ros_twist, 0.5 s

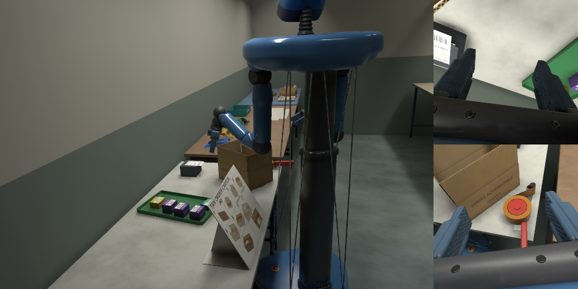R 411 -138 325, 18 88 -45, 98 -19 2, 94. L 341 424 244, 15 22 -96, -95 31 -8, 73. Base. Camera -1455 800 850, 93 -21 -30, -24 -97 -7

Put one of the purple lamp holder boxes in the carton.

right_twist: {linear: {x: 0.000, y: 0.000, z: 0.000}, angular: {x: 0.00, y: 0.00, z: 0.00}}
right_gripper: {position: 0.094}
left_twist: {linear: {x: -0.151, y: 0.235, z: -0.095}, angular: {x: -0.15, y: 0.10, z: 1.12}}
left_gripper: {position: 0.073}
cmd_vel: {linear: {x: 0.000, y: 0.000}, angular: {z: 0.000}}
